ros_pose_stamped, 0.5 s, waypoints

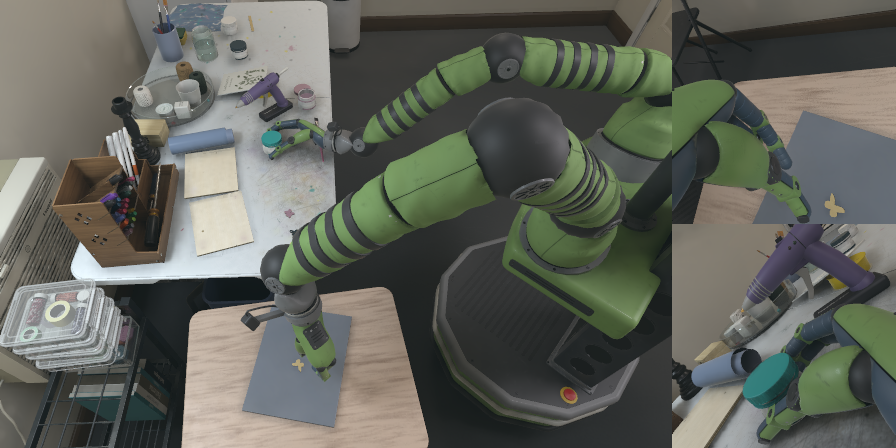R 773 374 755, 45 83 -33, 89 -45 10, 46, tips 16 19 149, 24 79 145, 6 82 145. L 295 714 748, 23 -2 -97, 97 -10 23, 18, tips 16 -17 147, 15 -64 144, 6 -36 77. Camera 45 892 1569, 42 -44 -80, -73 -68 -1
right_pose: {position: {x: 0.7727, y: 0.3739, z: 0.7549}, orientation: {x: -0.678, y: -0.452, z: -0.514, w: 0.269}}
right_gripper: {position: 0.0460}
right_thumb: {thumb_x: 0.0160, thumb_y: 0.0191, thumb_z: 0.1487}
right_index: {index_x: 0.0243, index_y: 0.0787, index_z: 0.1447}
right_middle: {middle_x: 0.0063, middle_y: 0.0816, middle_z: 0.1448}
left_pose: {position: {x: 0.2947, y: 0.7138, z: 0.7479}, orientation: {x: 0.738, y: 0.664, z: 0.079, w: 0.087}}
left_gripper: {position: 0.0182}
left_thumb: {thumb_x: 0.0161, thumb_y: -0.0169, thumb_z: 0.1466}
left_index: {index_x: 0.0153, index_y: -0.0643, index_z: 0.1438}
left_middle: {middle_x: 0.0061, middle_y: -0.0359, middle_z: 0.0768}

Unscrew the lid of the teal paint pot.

right_pose: {position: {x: 0.7727, y: 0.3740, z: 0.7545}, orientation: {x: -0.678, y: -0.451, z: -0.514, w: 0.270}}
right_gripper: {position: 0.0315}
right_thumb: {thumb_x: 0.0211, thumb_y: 0.0685, thumb_z: 0.1404}
right_index: {index_x: 0.0195, index_y: 0.0382, index_z: 0.1293}
right_middle: {middle_x: 0.0061, middle_y: 0.0555, middle_z: 0.1357}
left_pose: {position: {x: 0.2938, y: 0.7139, z: 0.7518}, orientation: {x: 0.739, y: 0.666, z: 0.066, w: 0.077}}
left_gripper: {position: 0.0174}
left_thumb: {thumb_x: 0.0150, thumb_y: -0.0155, thumb_z: 0.1466}
left_index: {index_x: 0.0154, index_y: -0.0669, index_z: 0.1442}
left_middle: {middle_x: 0.0061, middle_y: -0.0339, middle_z: 0.0833}
